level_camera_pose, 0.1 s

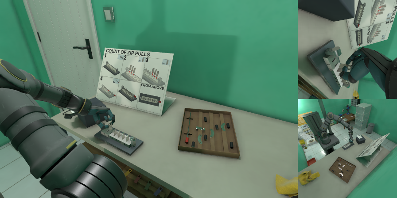R -178 451 606, 49 80 -34, 60 -2 80, 4, tips 16 27 91, 15 50 92, 5 37 56. Base. Camera 507, -3 48 88, 100 5 0
R456613401549580466560498580004t500500500i500500500m500500500 B500500500

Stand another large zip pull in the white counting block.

R456614401551579466557499582000t500503498i501496498
